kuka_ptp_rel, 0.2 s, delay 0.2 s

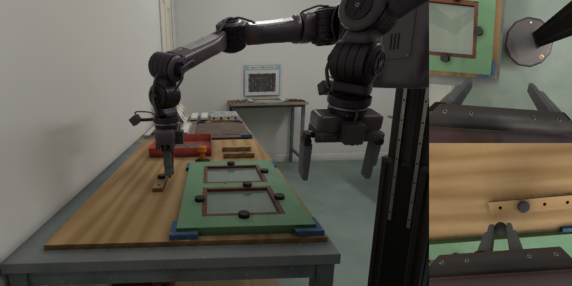R joints 88 30 -112 58 -69 10 -35, 601 -273 70, 0 0 -100, -43 -90 0, 23. L joints 112 39 -126 119 -54 12 51, 390 115 143, -9 -18 -98, -90 43 0, 110. Torso joints 829. Camera 833 484 330, -43 -87 -23, -89 45 -2

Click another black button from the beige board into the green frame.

R: PTP_REL {A1 0.05, A2 3.32, A3 0.80, A4 12.27, A5 -0.35, A6 -4.24, A7 8.15}
R: GRIP(0.0)
L: PTP_REL {A1 0.36, A2 0.10, A3 0.17, A4 0.11, A5 -0.25, A6 0.37, A7 0.10}
SET_torso({t1 -2.9})
